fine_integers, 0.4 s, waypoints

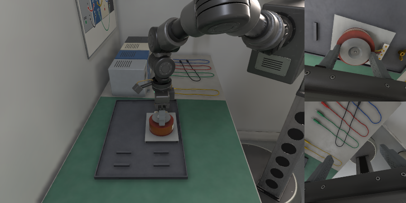R 457 -4 274, 0 0 -100, 0 -100 0, 110. L 270 567 79, 0 0 -100, 70 -71 0, 69. Base. Camera -141 1035 565, 58 -59 -56, -73 -69 -3
45684,-417,27403,31411,-1,5,11000,27043,56678,7893,-29055,-11927,-39,6872,0,0,0

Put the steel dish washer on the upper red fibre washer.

45679,-430,27402,31415,-1,5,11000,27029,56606,7239,-29054,-11931,-39,7972,0,-1,-1
